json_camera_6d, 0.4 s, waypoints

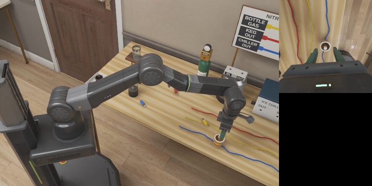R 395 182 1316, 1 70 72, -42 65 -63, 53. Base. Camera 1184, -1 -70 -72
{"arm": {"position": [0.395, 0.182, 1.316], "rotation": [0.908, 0.297, -0.296, -0.419, 0.653, -0.630], "gripper": 0.053}, "base": [0.000, 0.000, 0.000]}

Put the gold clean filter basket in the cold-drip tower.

{"arm": {"position": [0.392, 0.185, 1.321], "rotation": [0.908, 0.296, -0.297, -0.419, 0.653, -0.630], "gripper": 0.053}, "base": [0.000, 0.000, 0.000]}
